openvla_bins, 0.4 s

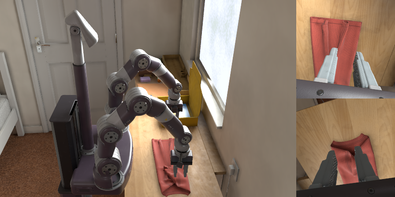R 148 346 1422, 0 86 52, -100 0 0, 34. L 145 124 1785, 0 86 52, 100 0 0, 32. Base. Camera 1209, 0 -86 -51

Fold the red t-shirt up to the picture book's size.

125 127 127 128 128 128 93 125 127 127 128 128 128 86 70 137 94
